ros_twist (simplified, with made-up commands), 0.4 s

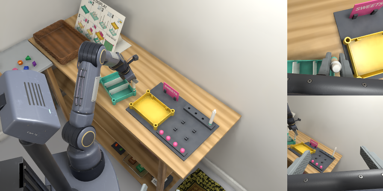R 301 -157 447, 60 80 -7, 74 -52 43, 110. L 393 586 134, 45 8 -89, 17 -99 0, 17. Base. Camera 173 -429 1327, 16 59 -79, 97 -26 0

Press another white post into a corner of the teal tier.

right_twist: {linear: {x: -0.001, y: -0.002, z: 0.000}, angular: {x: 0.00, y: 0.00, z: 0.00}}
right_gripper: {position: 0.110}
left_twist: {linear: {x: 0.004, y: -0.001, z: -0.060}, angular: {x: 0.00, y: 0.00, z: 0.00}}
left_gripper: {position: 0.000}
cmd_vel: {linear: {x: 0.000, y: 0.000}, angular: {z: 0.000}}
